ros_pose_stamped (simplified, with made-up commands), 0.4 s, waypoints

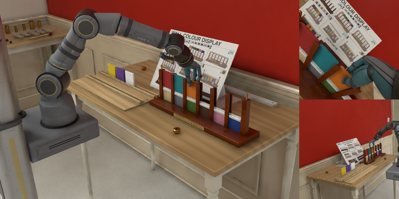R 520 -265 930, 2 3 -100, 100 4 2, 7, tips 12 29 105, 17 50 106, 3 49 105. Base. Camera -429 -1205 1461, 56 72 -41, 78 -63 -5
pose: {position: {x: 0.5199, y: -0.2650, z: 0.9297}, orientation: {x: -0.692, y: -0.722, z: -0.018, w: 0.001}}
gripper: {position: 0.0073}
thumb: {thumb_x: 0.0121, thumb_y: 0.0295, thumb_z: 0.1052}
index: {index_x: 0.0172, index_y: 0.0497, index_z: 0.1059}
middle: {middle_x: 0.0029, middle_y: 0.0490, middle_z: 0.1054}
base: {forward: 0.0000, left: 0.0000, turn_left: 0.000}

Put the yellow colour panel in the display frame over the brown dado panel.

pose: {position: {x: 0.5201, y: -0.2376, z: 0.9649}, orientation: {x: -0.692, y: -0.721, z: -0.018, w: 0.000}}
gripper: {position: 0.0341}
thumb: {thumb_x: 0.0125, thumb_y: 0.0145, thumb_z: 0.1047}
index: {index_x: 0.0173, index_y: 0.0642, index_z: 0.1054}
middle: {middle_x: 0.0029, middle_y: 0.0652, middle_z: 0.1054}
base: {forward: -0.0001, left: 0.0003, turn_left: 0.000}
